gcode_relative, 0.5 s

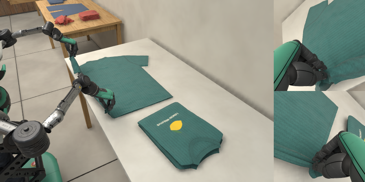R 592 -221 71, 0 0 -100, 100 -1 0, 0, tips 14 40 125, 21 53 126, 3 51 125, -12 47 122, -28 49 109. L 558 269 165, -1 0 -100, -100 0 1, 0, tips 15 -40 126, 22 -53 126, 3 -50 125, -12 -47 122, -27 -49 110. Base. Camera 357 -1044 793, 36 71 -60, 88 -47 -4

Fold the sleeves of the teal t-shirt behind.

T1 G91 G1 X18.6 Y0.2 Z0.5 A0.0 B0.0 C0.0 S0.2
T2 G91 G1 X63.9 Y-0.6 Z4.2
